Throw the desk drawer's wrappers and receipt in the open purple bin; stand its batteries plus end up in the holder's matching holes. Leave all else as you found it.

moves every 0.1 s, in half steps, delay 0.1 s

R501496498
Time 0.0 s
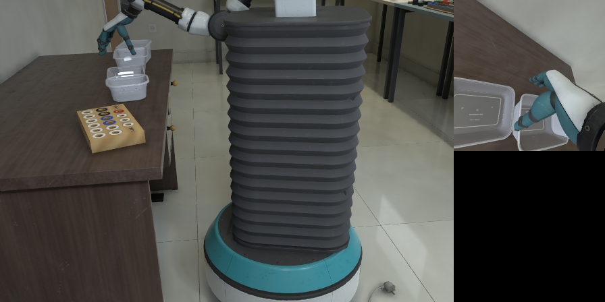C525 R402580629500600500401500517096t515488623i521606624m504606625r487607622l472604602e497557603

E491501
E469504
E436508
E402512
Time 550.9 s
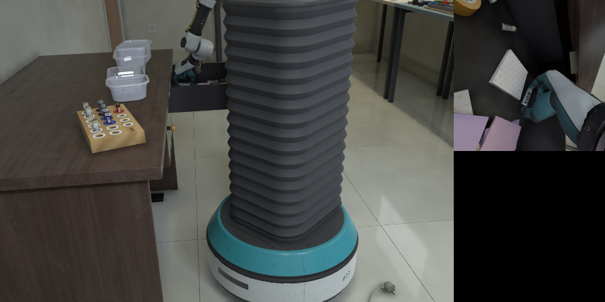C525 R449638727505587550400500509027t514521624i515582625m506544566r491540558l479540553e493518686

R518456496509474496500
R526462495512458497500m500501498r500501499l500501499
R523470492511450504500
R517476490507446510500
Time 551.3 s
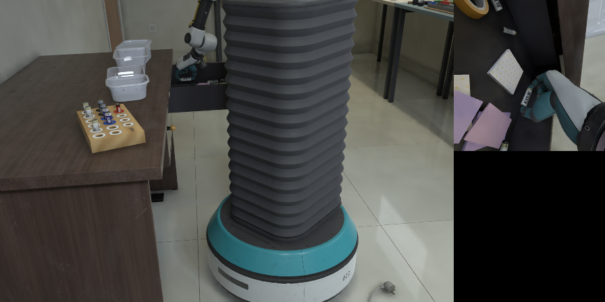C525 R452631727496584555401502490027t514521624i515582625m506545563r490541557l478541552e496510690

R509478485502448514500r500501499
R502476479498450516500
R498472472498448514500
R497468469498446514500
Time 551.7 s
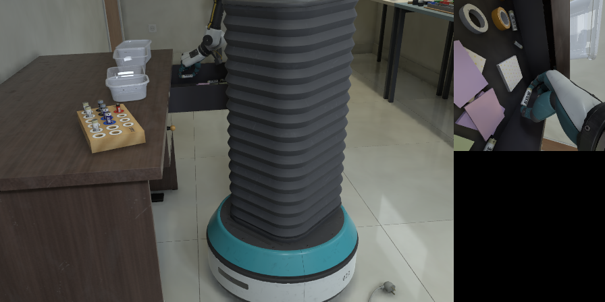C525 R452626723467581549412493453027t514521624i515582625m506545563r490542556l478542551e507511691

R497464460501438513500
R499460454503430512500
R502456446506422513500
R507452442508416512500
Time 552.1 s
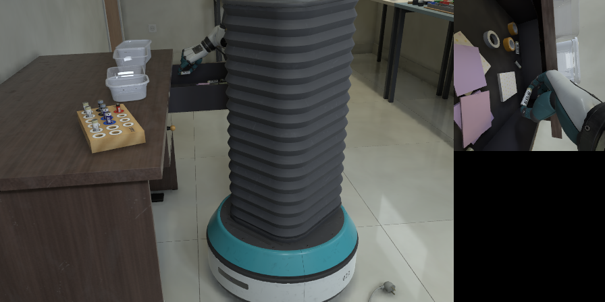C525 R451620716446578533437488424027t514521624i515582625m506545563r490542556l478542551e513513690

R510446434507410515500
R510438434504406518500
R509432432499402518500
R507428433497402517500
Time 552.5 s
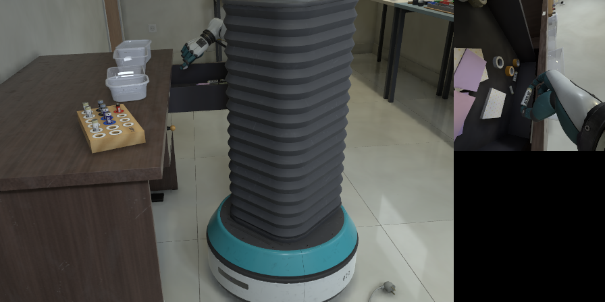C525 R453609701429570492500488401027t514521624i515582625m506545563r490542556l478542551e510512691

R498426433494402516500
R488430433493404514500
R470440433497402512500
R455452430501402513500
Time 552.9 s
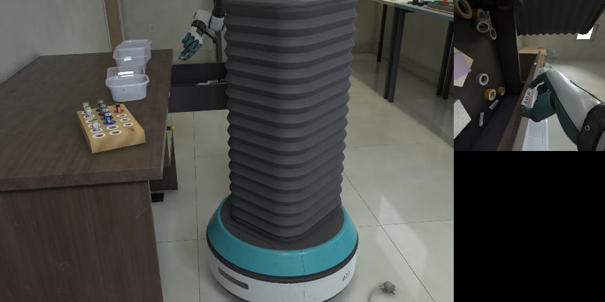C525 R453598689440563451554487417027t514521624i515582625m506545563r490542556l478542551e497509691

R439464429507402515500
R434478431510406513500
R444496448511428510500
R464514468510454507500
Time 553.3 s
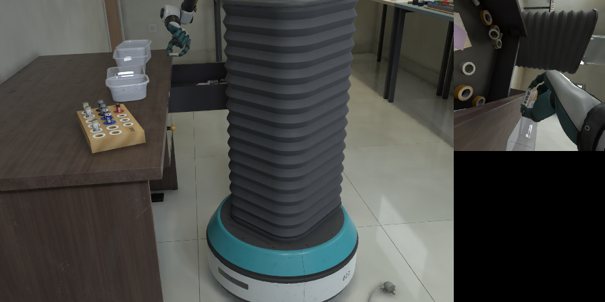C525 R443593675475563426594496465027t514521624i515582625m506545563r490542556l478542551e477508686

R486522484504478505500
R498522490502490504500
R502518495
R502516495
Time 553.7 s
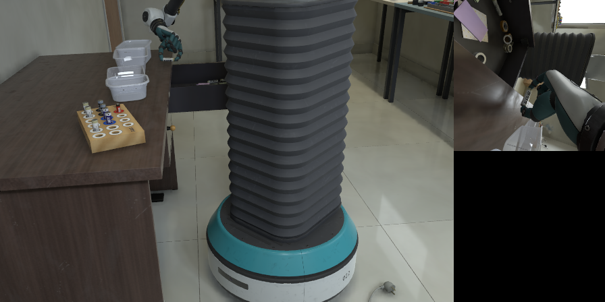C525 R440598673484564425598500479027t514521624i515582625m506545563r490542556l478542551e474516681

R502514495
R502508495
R502502495
R502498495502500499500
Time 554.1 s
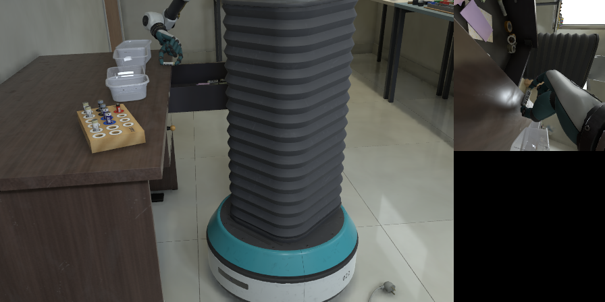C525 R440601673484564425598500479027t514521624i515582625m506545563r490542556l478542551e474520678

hold
hold
Rt501507499i500492499
R503494497t500502500i500498500
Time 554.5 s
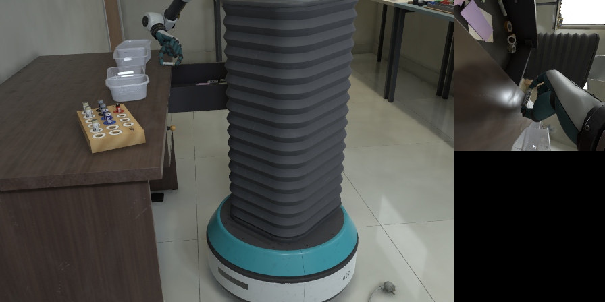C525 R440601673484565425598500479028t513521624i515582625m506545563r490542556l478542551e473521678

R503492497t500498500i500502500
R502490495t501497500i501504500
R502486495t501497500
R502482495t500497500m500500501
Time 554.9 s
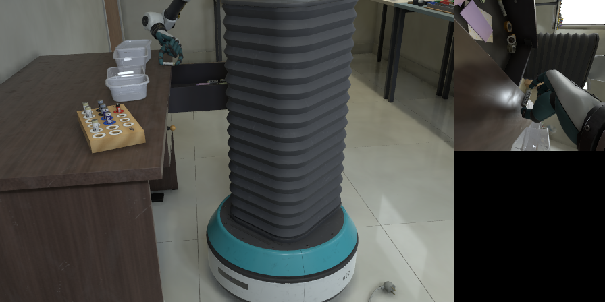C525 R440601673484565425598500479032t513518624i515585625m506545563r490542556l478542551e474519679

R503474497t501494500i500497500m500499505r500498503l500498504
R503466497m500498507r500498506l500499503
R503462497m500498508r500499505l500499506
R504464494499504498500t501498500m500500506r500500503l501499504
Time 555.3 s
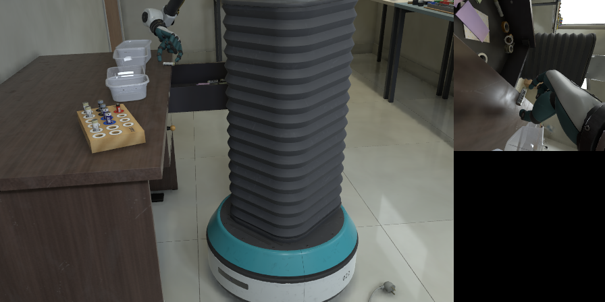C525 R440596673484565425598500479035t514513624i516583625m506543570r490540561l478540555e474512683

R507462492495518494500r500500502l501499504
R510462489491536489500m500501502r500500502
R509468485483562481500r500500502
R501476482476580476500r500500502
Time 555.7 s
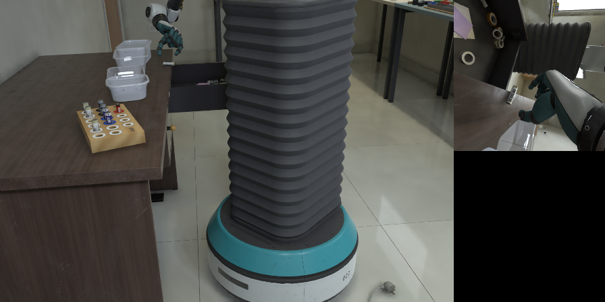C525 R440590672473562427591491459037t515512624i516582625m506544574r490540564l479539559e477504688

R494482483466590474500r500500502
R489482485461590472500
R486484489454588470500
R483484492451584469500
